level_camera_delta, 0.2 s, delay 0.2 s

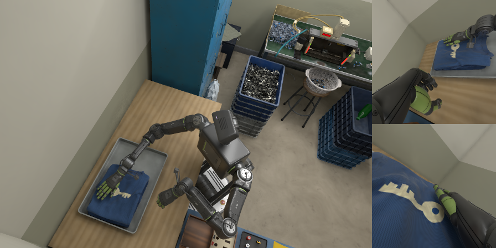R -332 1660 503, -27 91 -32, -58 -42 -70, 28, tips 57 104 74, 26 140 101, 4 153 103, -17 143 101, -39 121 88. L 19 1455 407, 5 100 1, 95 -5 31, 30, tips 15 -24 124, 21 -70 126, 4 -69 125, -13 -70 122, -28 -72 109. Base. Camera 2490, 8 84 53, 100 -9 0

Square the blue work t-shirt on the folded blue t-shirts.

R528491496499496500498t499500500i501504495m500499501r500502497l500502497 L500500500500500500501t500500500i500500500m500500500r500500500l500501500 B500500500
